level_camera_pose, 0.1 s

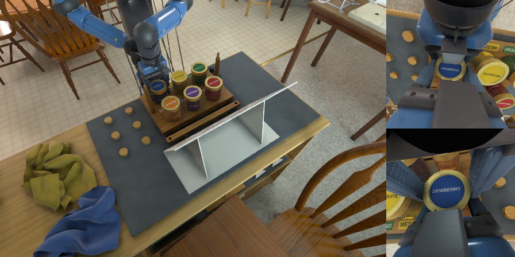R -166 660 604, 45 62 -64, -82 0 -58, 73. L -166 604 605, 0 100 -1, 87 1 50, 71. Base. Camera 723, -3 84 55, 100 4 0
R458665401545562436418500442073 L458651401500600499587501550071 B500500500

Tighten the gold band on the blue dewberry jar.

R459665401547562437419500441063 L459651402501600500594499535061
